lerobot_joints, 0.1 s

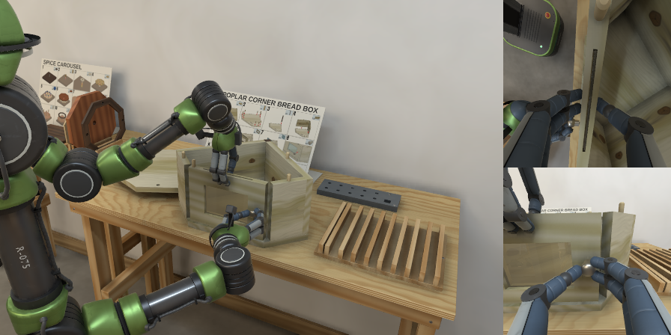R joints 21 -4 103 84 -77 7, 609 -218 97, 96 27 -2, 27 -96 8, 11, tips 0 -15 144, 12 13 146, -12 13 146. L joints -37 43 81 -31 -97 -138, 621 -117 165, 0 0 -100, 96 28 0, 13, tips 0 17 145, 12 -13 146, -12 -13 146. Torso joints 603. Base. Camera -91 -815 654, 69 59 -42, 66 -75 2
{"right_j1.pos": 20.6, "right_j2.pos": -4.3, "right_j3.pos": 102.7, "right_j4.pos": 84.2, "right_j5.pos": -77.1, "right_j6.pos": 6.8, "right_grip.pos": 9, "right_thumb_x.pos": 0.0, "right_thumb_y.pos": -15.3, "right_thumb_z.pos": 144.2, "right_index_x.pos": 11.5, "right_index_y.pos": 13.0, "right_index_z.pos": 145.8, "right_middle_x.pos": -11.5, "right_middle_y.pos": 12.6, "right_middle_z.pos": 146.2, "left_j1.pos": -37.2, "left_j2.pos": 43.5, "left_j3.pos": 81.0, "left_j4.pos": -31.4, "left_j5.pos": -96.7, "left_j6.pos": -138.1, "left_grip.pos": 11, "left_thumb_x.pos": 0.0, "left_thumb_y.pos": 17.1, "left_thumb_z.pos": 145.1, "left_index_x.pos": 11.5, "left_index_y.pos": -13.3, "left_index_z.pos": 146.3, "left_middle_x.pos": -11.5, "left_middle_y.pos": -13.4, "left_middle_z.pos": 145.9, "t1.pos": 603.1, "forward.pos": 0.0, "left.pos": 0.0, "turn_left.pos": 0.0}

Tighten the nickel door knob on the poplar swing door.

{"right_j1.pos": 19.3, "right_j2.pos": -5.2, "right_j3.pos": 96.0, "right_j4.pos": 111.9, "right_j5.pos": -70.8, "right_j6.pos": 21.8, "right_grip.pos": 0, "right_thumb_x.pos": 0.0, "right_thumb_y.pos": -1.7, "right_thumb_z.pos": 138.3, "right_index_x.pos": 11.5, "right_index_y.pos": 0.3, "right_index_z.pos": 140.3, "right_middle_x.pos": -11.5, "right_middle_y.pos": -0.1, "right_middle_z.pos": 141.2, "left_j1.pos": -37.2, "left_j2.pos": 43.5, "left_j3.pos": 81.0, "left_j4.pos": -31.4, "left_j5.pos": -96.7, "left_j6.pos": -138.1, "left_grip.pos": 0, "left_thumb_x.pos": 0.0, "left_thumb_y.pos": 1.9, "left_thumb_z.pos": 139.1, "left_index_x.pos": 11.5, "left_index_y.pos": 1.4, "left_index_z.pos": 139.7, "left_middle_x.pos": -11.5, "left_middle_y.pos": -0.6, "left_middle_z.pos": 140.3, "t1.pos": 603.2, "forward.pos": 0.0, "left.pos": 0.0, "turn_left.pos": 0.0}
